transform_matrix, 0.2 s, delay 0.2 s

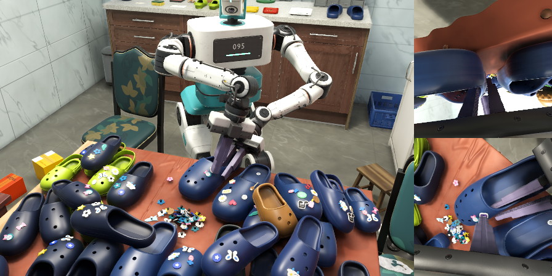R 621 -237 80, 9 -34 -94, 6 94 -33, 0. L 598 -213 39, 58 -73 -36, 78 62 0, 18. Camera 1475 -512 732, -82 24 -52, 28 96 0
right matrix: -0.995 0.056 0.089 0.621 0.023 0.941 -0.338 -0.237 -0.102 -0.334 -0.937 0.080; gripper: 0.000
left matrix: -0.224 0.783 0.580 0.598 0.283 0.622 -0.730 -0.213 -0.932 0.001 -0.362 0.039; gripper: 0.018

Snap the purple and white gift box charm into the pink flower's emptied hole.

right matrix: -0.996 0.052 0.071 0.627 0.025 0.941 -0.337 -0.235 -0.084 -0.334 -0.939 0.090
left matrix: -0.227 0.783 0.579 0.599 0.284 0.622 -0.730 -0.213 -0.932 -0.001 -0.363 0.038
